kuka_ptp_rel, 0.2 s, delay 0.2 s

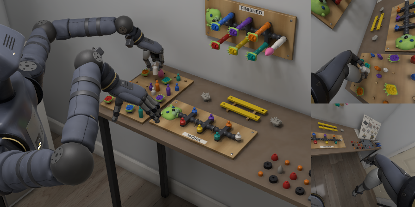R joints 125 36 -81 117 92 -97 81, 432 -88 325, 0 0 -100, 100 0 0, 96, tips 15 -12 123, 21 106 124, 4 106 125, -13 107 122, -28 104 102. L joints 76 90 -74 98 85 -56 9, 504 518 104, 0 0 -100, -100 0 0, 5, tips 14 -33 124, 15 -63 125, 7 -43 69, -10 -40 61, -21 -40 55. Torso joints 585. Base. Camera 485 -1261 1205, 1 81 -58, 100 -5 -7

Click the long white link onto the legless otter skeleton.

R: PTP_REL {A1 -0.06, A2 0.07, A3 -0.03, A4 -0.01, A5 -0.05, A6 0.05, A7 -0.07}
L: PTP_REL {A1 4.92, A2 -6.52, A3 -4.69, A4 -0.34, A5 -4.47, A6 -1.81, A7 6.90}
L: GRIP(0.0)
L: SET_middle({middle_x 0.0, middle_y -0.1, middle_z -1.7})
L: SET_ring({ring_x 0.1, ring_y -0.1, ring_z -1.4})
L: SET_little({little_x -0.1, little_y -0.2, little_z -0.9})
